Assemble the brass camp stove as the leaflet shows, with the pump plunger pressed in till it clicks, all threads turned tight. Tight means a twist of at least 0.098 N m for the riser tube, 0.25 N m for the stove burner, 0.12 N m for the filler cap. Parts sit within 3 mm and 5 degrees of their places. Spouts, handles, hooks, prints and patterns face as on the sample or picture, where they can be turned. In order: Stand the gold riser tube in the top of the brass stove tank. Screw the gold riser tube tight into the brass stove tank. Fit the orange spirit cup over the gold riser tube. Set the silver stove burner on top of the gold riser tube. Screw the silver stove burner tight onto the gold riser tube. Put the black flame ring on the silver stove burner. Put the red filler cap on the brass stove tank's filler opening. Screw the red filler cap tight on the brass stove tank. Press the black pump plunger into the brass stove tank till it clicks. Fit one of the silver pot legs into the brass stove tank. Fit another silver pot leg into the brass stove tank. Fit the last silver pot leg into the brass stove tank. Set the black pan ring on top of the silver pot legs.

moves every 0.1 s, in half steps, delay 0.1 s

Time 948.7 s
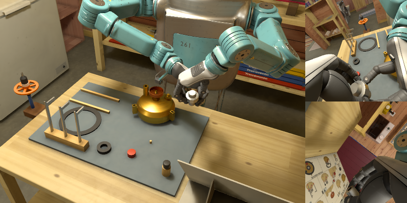C539 R532641422494516402600508495020t515526624i521561626m505560626e450599494 L531633420511597523599487506033t515479624i521431625m504430625e601616444

R501496523t500492499i500511499m500513499
R505494540t501491499i500511499
R504492550t501495500i500509500
R503490553t500500501i500503500m500503500
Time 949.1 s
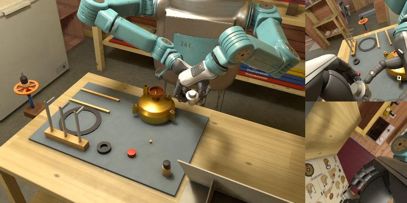C539 R533639430494516402599510495039t515518624i521572625m505572625e449597496 L531633420511597523599487506033t515479624i521431625m504430625e601616444

R502492544t500503501e495486508
R501496531i500499500
R501498516t500502500m499500500
hold
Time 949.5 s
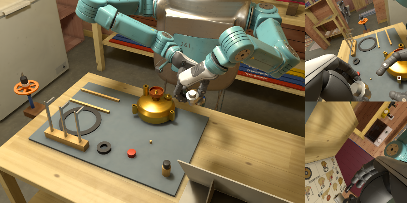C539 R533638436494516402599510495036t515521625i521572625m505572625e448595497 L531633419511597523599487506033t515479624i521431625m504430625e601616444

R501500502
hold
hold
R496490501503502501500t500495500i500506500m500506500
R489476502506506501500t500489500i500512500m500511500
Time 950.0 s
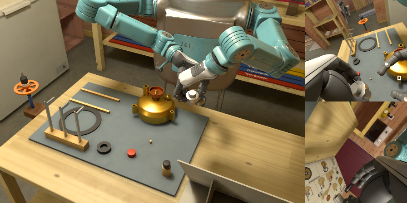C539 R533637436493517402599510494040t515520625i521574625m504575625e448594497 L530633419511597523599487506033t515479624i521431625m504430625e601616444

R477452505511512502500t500485500i500515500m500514500
R464434507519520504500
R446422509529528505500e516374573
R436422511536532508500
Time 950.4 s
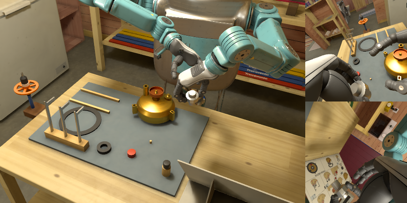C539 R523624438477532408597515481065t515506625i521587625m504587625e449576507 L530633419511597523599487506033t515479624i521431625m504430625e601616444

R431432512539534505500
R434448512542534502500e530416583
R434460512545534499500e514456555
R436470515549534499500e493494522
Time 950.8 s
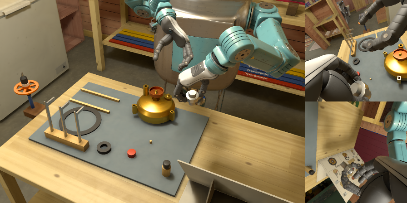C539 R508614441456556430590525464066t515506625i521587625m504587625e454558524 L531633420511597523599487506033t515479624i521431625m504430625e601616444

R440482518554534496500e480520491
R445494522561534491500
R451502524564532485500
R463508524563530480500
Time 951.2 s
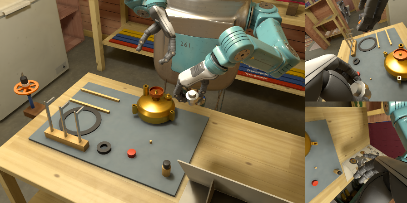C539 R497613447451582471583535457066t515506625i521587625m504587625e451562521 L531633420511597523599487506033t515479624i521431625m504430625e601616444

R471516521560528475500
R480524520559528469500
R488530518555526464500e491536465
R495540515552526459500e485544469
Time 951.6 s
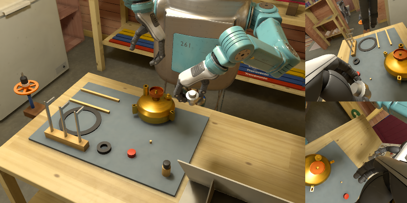C539 R494618452467594512583535457066t515506625i521587625m504587625e449569514 L531633419511597523599487506033t515479624i521431625m504430625e601616444

R500552514547526455500
R502570513542526451500
R502584511535528448500e443604489 L498500501
R505600511531528449500e440622499 L495502508498494501500t499488498i500508498
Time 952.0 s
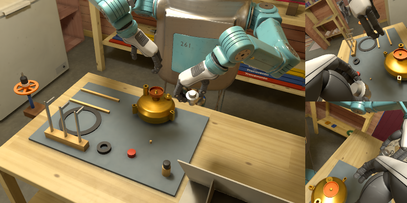C539 R496632456506590544584519449066t515506625i521587625m504587625e441585509 L531633420511597523599487506033t515479624i521431625m504430625e601616444

R507610510523526451500e446630509 L491506515497484499500
R505614511517524456500e455622522 L482514531494472502500
R502614511511522462500e467618526 L472520549492460503500
R502612511507520467500e478612529 L463524567489450502500t502486497i500508498
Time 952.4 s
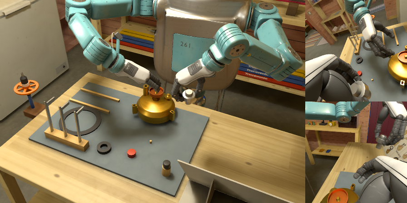C539 R498654459541575551577501436066t515506625i521587625m504587625e431611513 L527636426506598520596489526033t514479624i521431625m504430625e606621443

R499606510504516473500e489596527 L455528582489442502500t502484497i500509498m500506499
R498586508503510483500e498570518 L452526591489442502500t502482496i500510497m500507498
R501562504502506492500e502550511 L451522594489444502500
R501540502499504496500e503534505 L453516593488446500500t502483496e438472504
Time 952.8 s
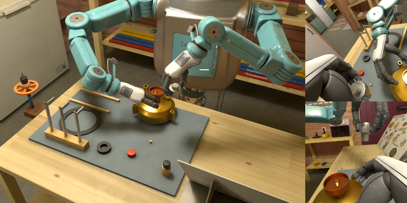C539 R499672460556567549571492430066t515506625i521587625m504587625e430627517 L517642443498599512578493562033t514478624i522431625m504431626e602623444

R501524502e502522503 L453516593489446498500e424442509
R498512501500500500500 L455520589491446497500e414420518
Rt498501500 L460528578492448495500e405422531
Rm499501501 L471536557492452495500e416436536
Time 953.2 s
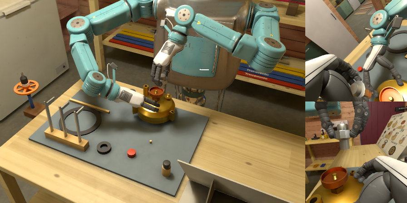C539 R498674460557566548570491430066t517506625i521587625m505587625e431630517 L507647463498600503545498589032t514478624i522431625m504431626e585609448

R502510503t497501500 L482540538495458496500e432454535
Rt496501500 L491536520496472498500e460470523
L497526509499486498500e478486514
Rt495500499m498501500 L499512503t502486497i499509498m501506498
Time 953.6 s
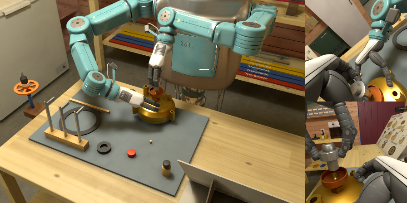C539 R498674460557567548570491429066t517506625i521587625m505587625e431629517 L505654467500600500528500596032t515478624i522431625m504431626e575602453

Lt502488498i499507499m501505499
Rt494501499
R501510502t494501500m497501501
Lm500505498
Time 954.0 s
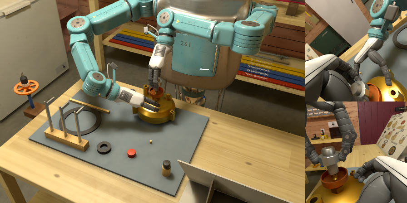C539 R499674460557566548570491429067t517506624i521587625m505587625e431629517 L505654467500600500529500596033t515479624i521431625m504431626e575603453

Rt494501500
Rt494501500
Rt493501500 L498500497
hold
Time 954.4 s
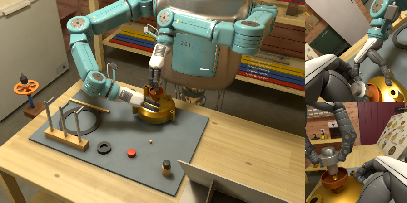C539 R499674460557566548570491429066t516506624i521587625m504587625e431629517 L505654467500600500529500596033t516479624i521431625m504431626e575603453

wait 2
L501502497502500499500
Rt492501499 L499504496502500496500
L499506496
L499508498502500499500
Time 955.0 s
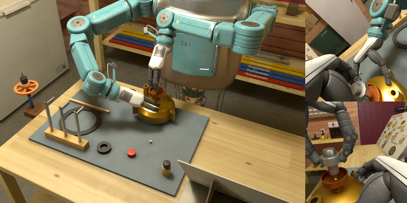C539 R499674460557566548570491429066t516506624i521587625m504587625e431629517 L505655467502600501528498596033t516479624i521431625m504431626e575603453

L499508498
L499510498
Rt492502500 L499508498
L500506500
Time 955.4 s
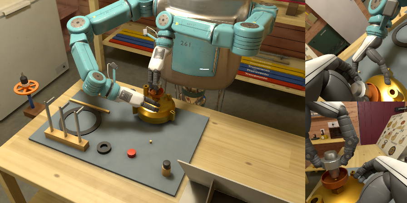C539 R499674460557566548570491429066t516506624i521587625m504587625e431629517 L505657467502600502528498596033t516479624i521431625m504431626e575604453

L500504500
Rm498501501 L499502498
Rt491501499
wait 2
L499500498500518500500
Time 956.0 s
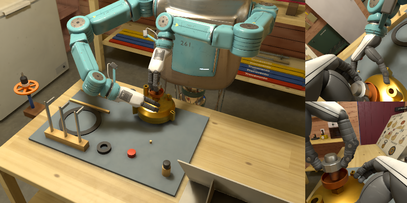C539 R499674460557566548570491429066t515506624i521587625m504587626e431629517 L505657467502600502528498596033t515479625i521431625m504431626e575605453

L500500500500542500500
L500500500500570500500
Rm498501500 L498500501500592500500e573502469
L499500503500604500500
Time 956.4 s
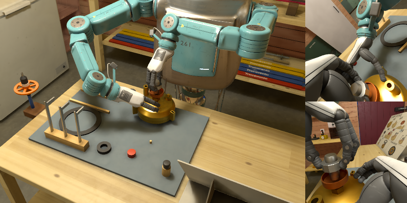C539 R499674460557566548570491429066t515506624i521587625m504588626e431629517 L505657467502600501561498579033t516479625i521431625m504431626e585605448

L501500502502604499500t500487497i500508498
L501500502502604499500t500485497i500509498
L501500502500602500500t500483496i499511497m500506498
L501500502501598502500i499511497
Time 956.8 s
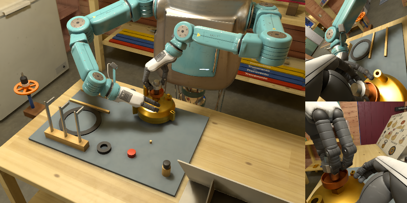C539 R499674460557566548570491429066t515506624i521587625m504588625e431629517 L505657468503600499600497507033t515478624i521431625m504431626e597609445

L502500499501596502500
L502500499500600500500
Rm499501500 L502500499500604500500
Rt491501499 L502500499500606500500
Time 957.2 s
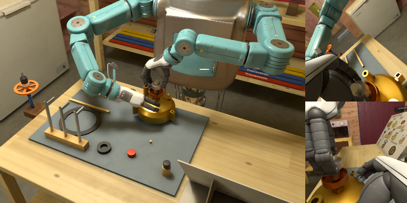C539 R499674460557566548570491429066t515506624i521587625m504588625e431629517 L506658468502600498585498448033t515478624i521431625m504431625e593617445

L502500499500606500500
L502500499500608500500e413478531
Rm499500501 L502500499498608501500e410454537
L501500497497606499500e407450551
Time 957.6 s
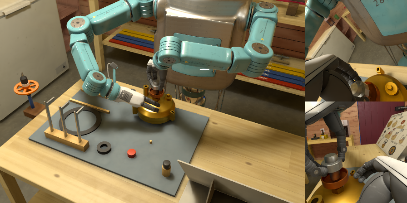C539 R499674460557566549570492429066t515506624i521587625m504588625e430630517 L506658467499600499525499403033t515478624i521431625m504431625e576615451

L501500497497604499500
Rt491501500 L501500497499576498500
L502500499499536498500
hold
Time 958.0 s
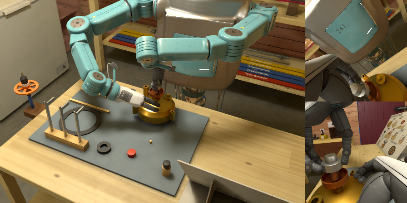C539 R499674460557566548570491429066t515507625i521587625m504588626e430629517 L506658467497600500465499407032t516479624i521431625m504431625e563612460

hold
Lt499486497i500508498m501505499
Lt499492499i500505499m500503499
Rm498500500 L499500498499496498500t500498500i500501500m500501500
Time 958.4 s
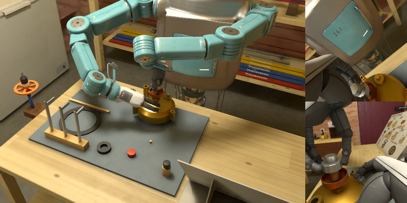C539 R499674460557566549570492429066t515507625i521587625m504588626e430629517 L506658467498600499464498407033t515479624i521431625m504431626e563612460

L499500498499492498500t501500500i500499500m500499500
Rt491500499m498499500 L499500498500490500500t501501500i500498500m500498500e510492493
L499500498500484500500t500501500i500498500m500498500
L499500498500462500500t500502500i500497500m500497500
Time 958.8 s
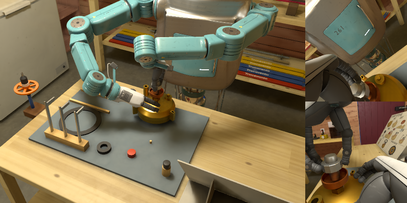C539 R499674460557566549570492429066t515507625i521587625m504588625e430629517 L506657467499600498471498404037t516481625i521429625m504429626e564611459

Rt491500498m499499500 L500502500502438499500t500506500i500493500m500493500
L501502497502414499500t500505500e580502450
L499500498503398501500t500502500
L497500499503390501500e603484457
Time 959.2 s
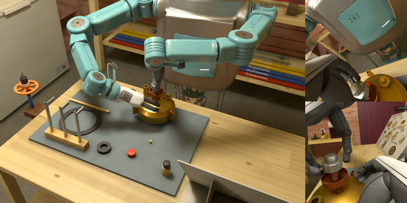C539 R499674460557566548570491429067t515506624i521587625m504588625e430630517 L506658467500600498519498402048t515486625i521423626m504423626e579611450

L497500499503390501500
Rt491501500 L497500499503392501500e582446482
L497500499501396502500e557416499
L497500499501410502500e532400513
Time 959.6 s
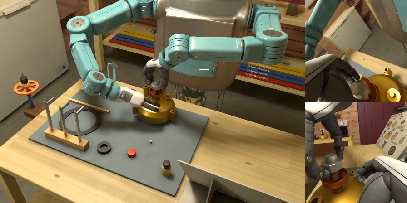C539 R499674460557566548570491429067t515506624i521587625m504588625e430630517 L506658467501600499583499444048t515485625i521422625m504422626e596600446

L497500499501426502500
L497500499501432502500
L497500499501434502500
Rm499499501 L498500501502436499500e476440537
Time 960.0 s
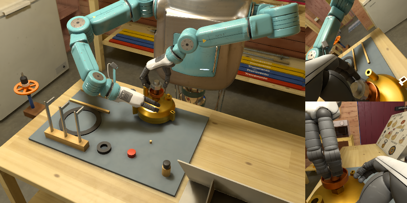C539 R499674460557566549570492429066t515506624i521587625m504588625e431629517 L506658467500600499600500496048t515485625i521422625m504422626e594579453

L498500501502436499500e482488512
L498500497501428502500e480514499
L495500496499410503500
L495500496498394501500e432506523
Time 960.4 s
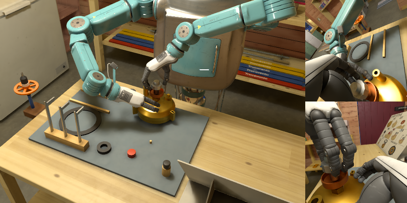C539 R499674460557566548570491429066t515506624i521587625m504587626e430630517 L506658467500600500590499544048t515485625i521422625m504422626e589578456

L493500497500388500500e425534513
L496500498500388500500e423576500
L501502497500388500500e421600499
L501504497500388500500e423586517
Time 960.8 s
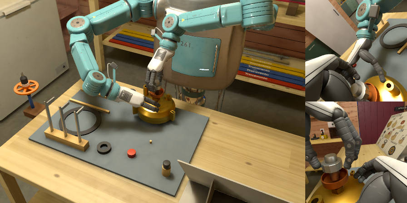C539 R499674460557566548570491429066t515506624i521587625m504587626e430630517 L505657467499600500531500595048t515485625i521422625m504422626e573591457

Rm498499499 L501502497502388499500
L500502500501406497500
L501504502501448497500
Rm499498500
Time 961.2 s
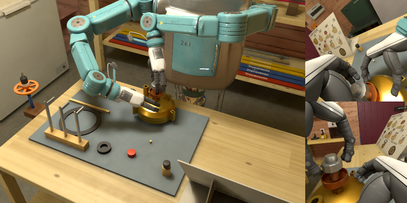C539 R499674460557566549570492429066t515507624i521587625m504588625e431629517 L505658467500600500460500591048t515485625i521422625m504422626e561599464

L501500497500498500500
hold
Lt500497500i500502500m500503500
L497502499500504500500t500493500i500505500m500506500
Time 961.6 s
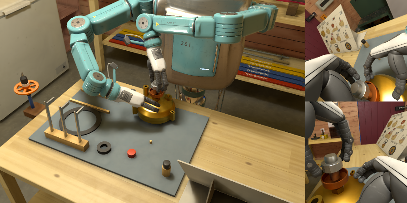C539 R499674460557566549570492429066t515506624i521587625m504588625e431629517 L505657467500600500459500591047t515484625i521422625m504422626e561599464

L498502501500508500500i500505500
Rt491500500 L500500500500518500500t500494500i500505500m500506500
L499500498500532500500t500495500i500505500m500506500
Rt492500500m499498501 L499500498500562500500t499500500i500505500m500503500
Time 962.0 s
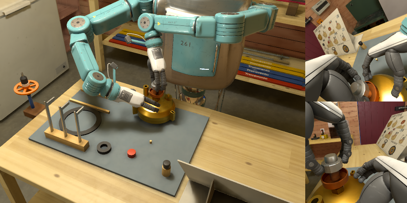C539 R499674460557566549570492429066t515507625i521587625m504588625e431629517 L505657467500600500471500596035t516478625i521428626m504429626e563599462

L498502501500594500500t499498499i500501500m500502499
Rt497500499i500498500m500498500 L498502501503610501500t500492498i500503499m501503498e581510445
Rt499505500i500496500 L499502503502614499500t501487497i500505498m501504498e588544440
Rt500510499i500493500m500496499 L500502500500614500500t501486497i500507498m501505498
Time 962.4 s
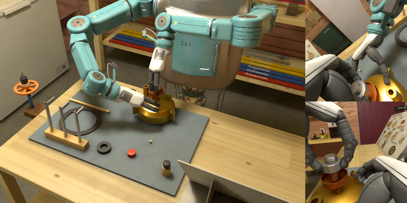C539 R499674460557567548570492429065t516506625i521586625m505587625e431629517 L505658467500600500543500590034t516478624i521429625m504429625e578601452

Rt499509500i500495500 L500500500500614500500
Rt499507500i500499500m499497500 L501500502500612500500m500505499
Rt498505500i500502500m499497500 L500500500503608501500
Rt498503500i500503500m499498500 L500500500503602501500e552516488
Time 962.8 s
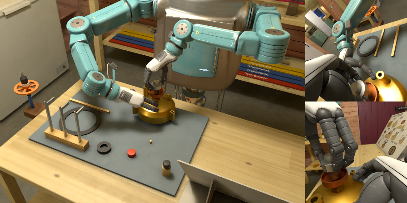C539 R498674460557567548570491430063t517507625i521582625m505588625e430630517 L506658467501600500595499531033t516477624i521430625m504429625e596607445

Ri500503500 L500500500501596502500
Rt498502500 L500500500498592501500
Ri500502500 L501502497500592500500
Rt498501500 L501500497500594500500e467534505
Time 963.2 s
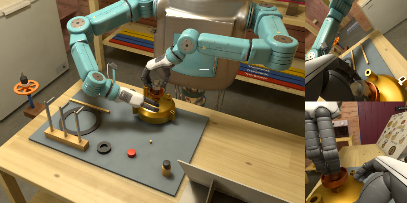C539 R498674460557567548570491430065t518507625i521585625m505588625e431630517 L506658467500600500594500465033t517478624i521430625m504430625e598612444

L499500498500600500500
Ri500501500m499499500 L499502498500608500500
L502502499500614500500e404504532
L502502499499616498500t498488498e393476544
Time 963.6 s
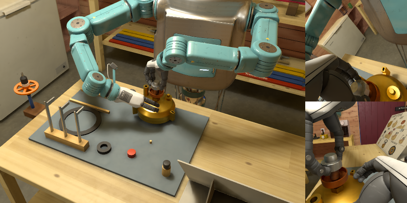C539 R498674460557567548570491430065t518507625i521586625m505588625e430630517 L506658467499600501534501406033t518477624i522429625m504430626e583617448

L499502498497616499500e385466558
Rt497501500 L501502497497616499500e384466571
L501500497499588498500
L500500500498544497500
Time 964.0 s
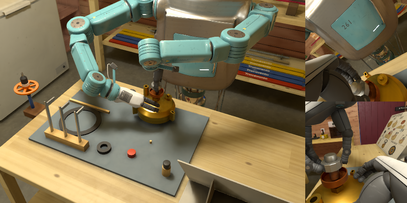C539 R498674460557567548570491429065t518507624i521586625m506588625e430630517 L506658467499600501470501405033t517477625i522429625m504430626e563611460

hold
Lt497488497
hold
Lt498491498i499505499m500503499
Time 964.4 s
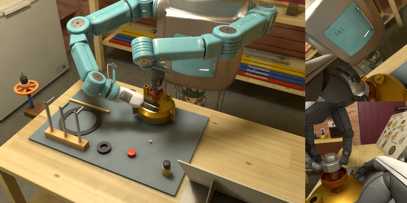C539 R498674460557567548570491429066t518506624i521586625m506588624e430630517 L506658467500600500465500406033t517477624i522429625m504430626e561611462

L500500500500496500500t500498500i500501500m500501500
L499500498500492500500t501501500i500499500m500499500
L499500498500490500500t501501500i500498500m500499500
L500502500500486500500t501502500i500498500m500498500
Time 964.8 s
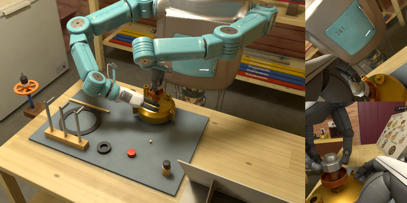C539 R498674460557567548570491429066t518507624i521586625m506588625e430630517 L506658467500600500470500405037t517479625i522427625m504428626e562611461

L500502500500466500500t500502500i500498500m500498500e536498474
L500502500500440500500t500506500i500494500m500494500
L502500499500416500500t499505500i500496500
L503500501500398500500e604492444
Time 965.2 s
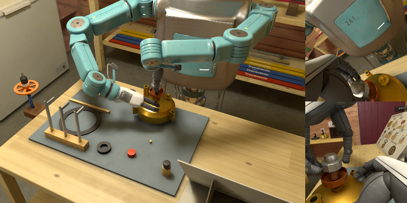C539 R498674460557567548570491429065t518507625i521586625m506588625e431630517 L506658467500600499508499400045t517483625i522423625m504423626e573612453

L501500502500390500500t499501500
L500500500501390502500t499500500e598466467
L498500501501392502500m500500499
L498498501501396502500e559414499
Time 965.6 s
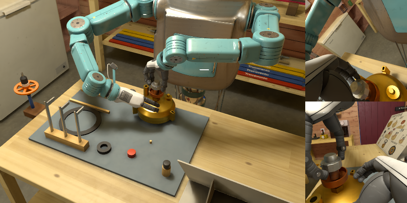C539 R498674460557567548570491429066t518507625i521586625m506588624e431630517 L506658467501600499577499436047t516485625i522423625m504422626e593604446

L498498501502410503500
L500500500502426503500e508394531
L498500501503434501500
L498500501502436499500
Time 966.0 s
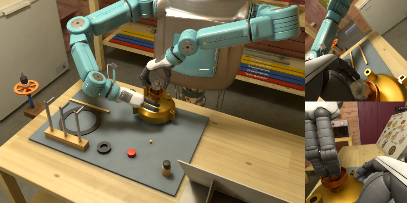C539 R498674460557567548570491429066t518506625i521586625m506588624e431630517 L506658467500600500599500488047t516485625i522423625m504422625e595583452

L498500501500438500500e470428549
L499500498500440500500e482478519
L496500498501440502500e486512497
L496500498501424502500
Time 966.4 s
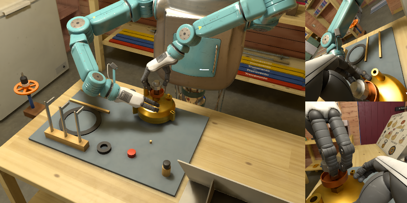C539 R498674460557566548570491429066t518507625i521586625m506588624e431630517 L506658467500600500595500531047t516485625i522423625m504422625e591575457

L496500498500404500500e448508515
L494498499500392500500e436530508
L496500498501388502500e430568495
L498502497500388500500e428592492
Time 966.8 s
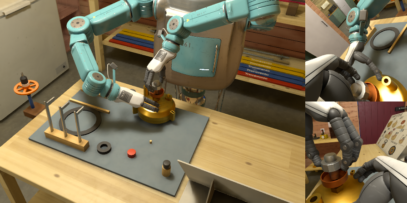C539 R498674460557567548570491429065t518507625i521586625m506588624e431630517 L505658467499600500540500591047t516485625i522423625m504422625e579582458

L501502497500388500500e425608501
L502502499500388500500e427584519
L502504499501392497500
L500500500501426497500
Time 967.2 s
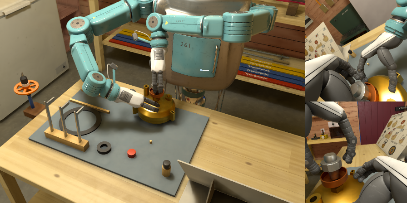C539 R498675460557567548570491429065t518507625i521586625m506588624e430630517 L505658466499600500472500596047t516485625i522423625m504422625e564598462

L499502503500468500500
hold
hold
hold
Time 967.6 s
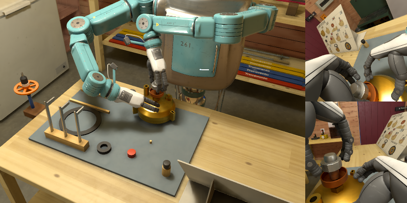C539 R498675460557567548570491429065t518507625i521586625m506588624e431630517 L505658467499600500459500591047t516485625i522423625m504422625e561600463

hold
L502500499502504499500t499498500i499501500m500501500
L500500500502510499500t499495500i499505500m500505500
L500500500500522500500t500495500
L500502500500536500500t500495500i500505500m500504500
